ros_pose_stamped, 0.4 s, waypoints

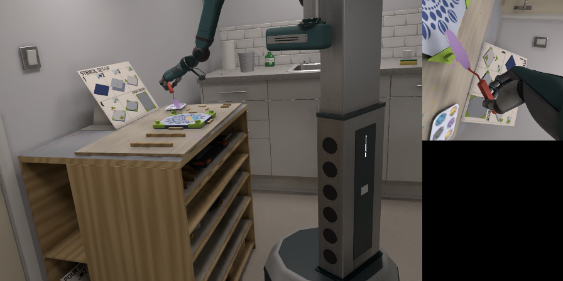R 644 319 999, 76 -18 -62, 23 97 -1, 13, tips 16 32 124, 24 61 125, 6 59 125. Base. Camera -869 1216 1227, 77 -57 -28, -61 -79 -9
pose: {position: {x: 0.6442, y: 0.3189, z: 0.9991}, orientation: {x: 0.102, y: 0.895, z: -0.052, w: 0.431}}
gripper: {position: 0.0126}
thumb: {thumb_x: 0.0159, thumb_y: 0.0321, thumb_z: 0.1244}
index: {index_x: 0.0242, index_y: 0.0607, index_z: 0.1249}
middle: {middle_x: 0.0056, middle_y: 0.0587, middle_z: 0.1246}
base: {forward: 0.0000, left: 0.0000, turn_left: 0.000}

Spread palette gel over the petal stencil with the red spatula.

pose: {position: {x: 0.5529, y: 0.3643, z: 0.9791}, orientation: {x: 0.070, y: 0.923, z: -0.034, w: 0.376}}
gripper: {position: 0.0000}
thumb: {thumb_x: 0.0161, thumb_y: 0.0511, thumb_z: 0.1176}
index: {index_x: 0.0231, index_y: 0.0541, index_z: 0.1228}
middle: {middle_x: 0.0052, middle_y: 0.0478, middle_z: 0.1191}
base: {forward: -0.0001, left: 0.0000, turn_left: 0.000}
